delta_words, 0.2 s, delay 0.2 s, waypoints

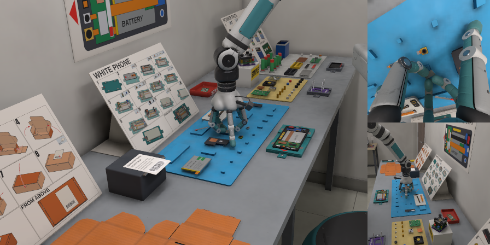R 114 563 1216, 0 100 0, -97 0 26, 13, tips 0 -14 132, 104 -34 137, 8 12 132, -9 12 133, -108 -35 134. Base. Camera 576, -2 39 92, 100 6 0

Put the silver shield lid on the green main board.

R up 3 tipaway 0 close 13t500503498i501500499m499498499r502497498l507502506 B500500500
